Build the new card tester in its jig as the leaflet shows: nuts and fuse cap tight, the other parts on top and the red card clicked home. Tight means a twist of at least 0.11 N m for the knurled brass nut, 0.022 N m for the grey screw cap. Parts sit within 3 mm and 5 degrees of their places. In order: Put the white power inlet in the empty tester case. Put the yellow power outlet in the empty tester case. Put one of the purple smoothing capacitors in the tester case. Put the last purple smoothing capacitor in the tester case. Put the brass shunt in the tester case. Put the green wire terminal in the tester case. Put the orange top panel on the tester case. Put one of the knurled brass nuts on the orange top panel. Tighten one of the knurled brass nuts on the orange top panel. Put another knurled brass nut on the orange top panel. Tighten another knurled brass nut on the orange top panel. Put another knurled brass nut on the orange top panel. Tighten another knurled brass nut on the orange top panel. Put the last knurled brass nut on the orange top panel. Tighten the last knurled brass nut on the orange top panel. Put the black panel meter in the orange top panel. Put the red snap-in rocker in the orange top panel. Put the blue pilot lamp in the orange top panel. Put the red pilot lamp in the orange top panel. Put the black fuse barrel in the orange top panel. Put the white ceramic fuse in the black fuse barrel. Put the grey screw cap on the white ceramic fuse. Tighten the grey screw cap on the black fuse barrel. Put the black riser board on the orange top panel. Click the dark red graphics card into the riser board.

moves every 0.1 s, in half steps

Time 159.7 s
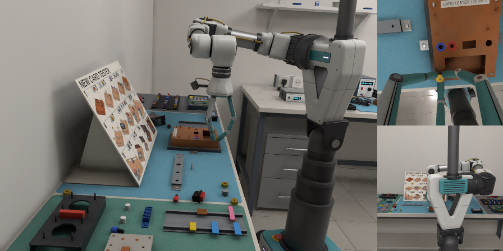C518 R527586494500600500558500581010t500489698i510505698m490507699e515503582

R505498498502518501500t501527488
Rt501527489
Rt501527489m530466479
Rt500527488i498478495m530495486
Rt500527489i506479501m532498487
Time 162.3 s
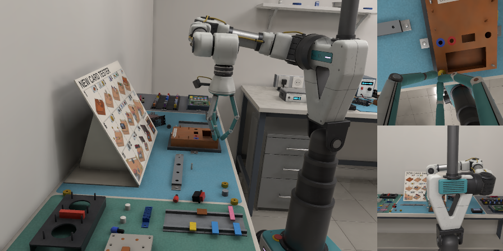C518 R528585493500600499563501578009t500485699i500502695m486508700e515503582

Rt500494500i562515507
Rt500498501
Ri501504501
Rt500499500i477502499m502499499
Rt500507498i494512497m510494496
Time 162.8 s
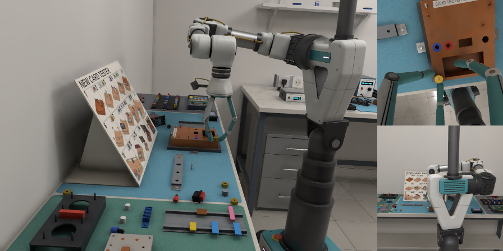C518 R526587495500600500564500577039t500481699i539516702m485509699e515503582

Rt500510497i498508496m511493496
Rt500516497i500503498m517490496
R503496499t500515498i493497499m517489496
R500494500502498501500t500514497i494497499m517488494
R498494504502466501500t500514496i494497499m517486493
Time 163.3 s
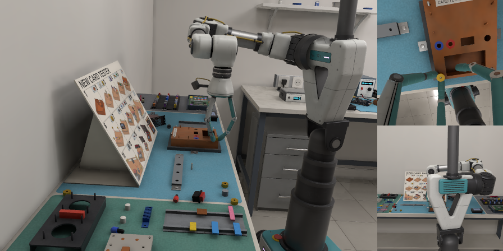C518 R527586494500600500562500578031t500488699i536521699m492508699e515503581

R498496504502424501500i495497499m518485491
R498496504500388500500t500515495i495497500m519484491
R499498502500374500500t500514495i498499500m519486491
R498500504500402500500t500507498i508505501m513493495
Rt500504498i512507501m511497496
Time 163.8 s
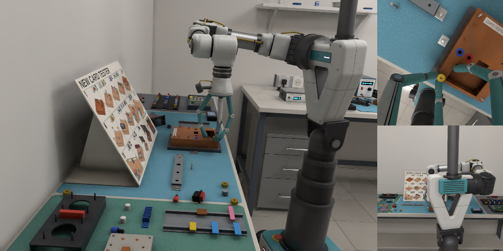C518 R527586494500600500495500600030t500489699i536521699m489502700e515505582

R498502504t500502499i512507501m510500497
R498504504t500507498i503501500m516499495
Rt500513495i495496499m523496491
R496504503t500521491i483489497m532490485
R496504503t500523490i481489496m535489483
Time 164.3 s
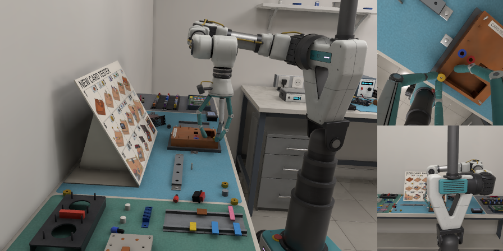C518 R528587494500600500491500600025t500490698i530520698m490502699e515506582

Rt500524491i487490497m536488484
R494502503501498503500t500517495i505495500m528493490
Rt499514497i513497502m523495493
Rt500509498i510501502m513494496
Rt500508498i507501501m512494496
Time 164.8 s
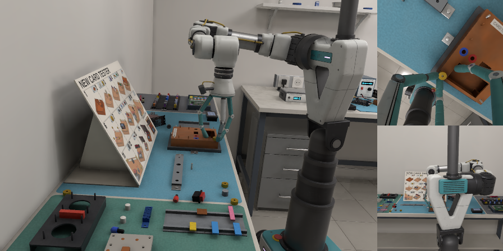C518 R528587494500600500490500600023t500492698i534521699m494502699e515506582

R487502504t500517494i491493498m522489489
Rt500527488i476485493m534482480
Rt500530487i473483493m538481478
R487500502i480484494m537481478
R487500504i493494498
R487500504501502503500t500528487
